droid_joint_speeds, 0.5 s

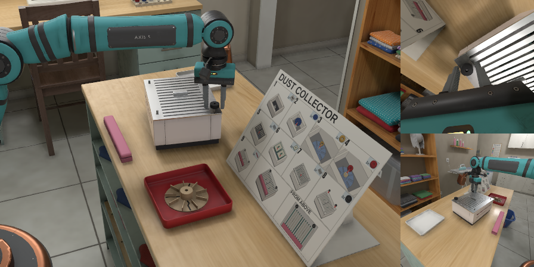R joints 34 19 72 0 88 -72, 721 -445 131, 1 -1 -100, -62 78 -1, 36. Camera -144 -1240 775, 60 59 -54, 70 -71 1

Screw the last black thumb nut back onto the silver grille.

[0.00, 0.01, -0.01, -0.01, 0.01, -1.84, 0.67]
